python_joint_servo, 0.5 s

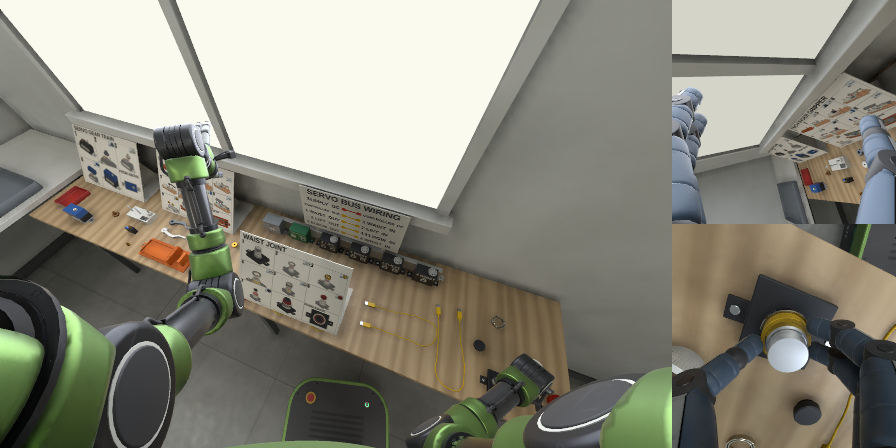R joints 58 -11 88 -21 -43 -150, 234 -528 775, -6 3 -100, -20 98 4, 35, tips 0 -26 145, 12 27 147, -12 26 146. L joints 20 29 108 0 -111 0, 695 444 1250, 86 31 -41, -38 -14 -91, 126, tips 0 75 145, 12 -74 147, -12 -74 147. Torso joints 751. Base. Camera 106 8 1747, 59 6 -81, 11 -99 0
right.servo_j([1.019, -0.194, 1.528, -0.363, -0.754, -2.619])
right.gripper.move(0.035)
right.move_thumb(0.000, -0.026, 0.145)
right.move_index(0.012, 0.027, 0.147)
right.move_middle(-0.012, 0.026, 0.146)
left.servo_j([0.349, 0.503, 1.884, 0.000, -1.930, 0.002])
left.gripper.move(0.126)
left.move_thumb(0.000, 0.075, 0.145)
left.move_index(0.012, -0.074, 0.147)
left.move_middle(-0.012, -0.074, 0.147)
torso.move(0.751)
base.move(0.000, 0.000, 0.000)

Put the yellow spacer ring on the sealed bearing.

right.servo_j([0.980, -0.202, 1.676, -0.333, -0.880, -2.647])
right.gripper.move(0.053)
right.move_thumb(0.000, -0.036, 0.145)
right.move_index(0.012, 0.035, 0.147)
right.move_middle(-0.012, 0.035, 0.146)
